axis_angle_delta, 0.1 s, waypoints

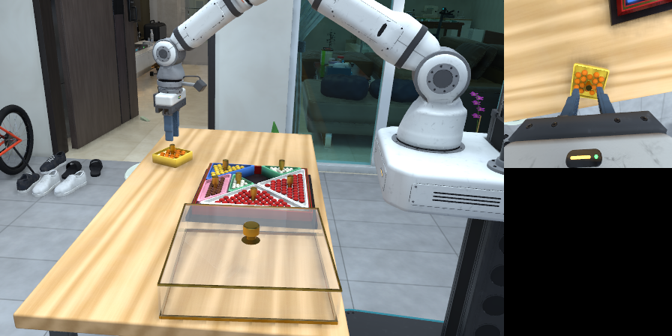R 721 -68 80, 0 0 -100, 4 100 0, 33. Camera 313 1089 460, 14 -92 -36, -99 -17 3

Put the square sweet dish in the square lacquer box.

position: -0.1 0.1 -0.1
